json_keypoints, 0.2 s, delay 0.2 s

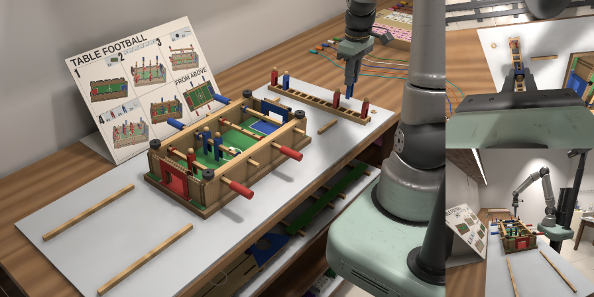R 349 -271 135, 1 0 -100, 3 100 0, 19. Base. Camera -186 817 715, 57 -59 -57, -74 -67 -4
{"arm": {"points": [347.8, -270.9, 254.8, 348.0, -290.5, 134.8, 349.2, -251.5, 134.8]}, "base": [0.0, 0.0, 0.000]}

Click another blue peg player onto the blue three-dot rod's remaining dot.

{"arm": {"points": [364.2, -193.4, 316.8, 364.4, -203.3, 196.7, 365.0, -183.3, 196.8]}, "base": [0.0, 0.2, 0.000]}
